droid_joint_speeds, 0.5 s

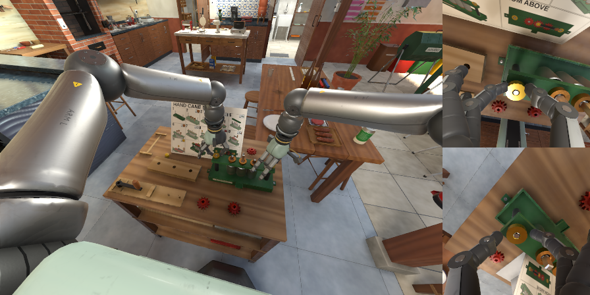R joints 105 21 -114 88 -71 14 17, 578 -116 152, 1 1 -100, -76 65 0, 41, tips 0 -30 144, 23 103 129, 0 29 146, -23 103 129. L joints 109 23 -120 89 -67 17 -105, 585 142 151, 0 -1 -100, 17 -99 1, 22, tips 0 21 144, 23 -78 144, 0 -19 145, -23 -79 144. Torso joints 748. Base. Camera 138 18 675, 68 15 -72, 22 -98 0

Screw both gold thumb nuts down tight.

[0.00, -0.01, 0.00, -0.01, 0.00, 0.01, -0.01, 0.67, 0.000, 0.000, 0.000, 0.000, 0.000, 0.000, 0.000, 0.000, 0.000, 0.000, 0.000, 0.000, -0.02, 0.01, 0.04, -0.01, -0.04, -0.03, 0.50, 0.80, 0.000, 0.047, 0.016, 0.000, 0.000, 0.000, 0.000, -0.064, 0.032, 0.000, 0.000, 0.000, -0.002, -0.001, 0.000, 0.001]
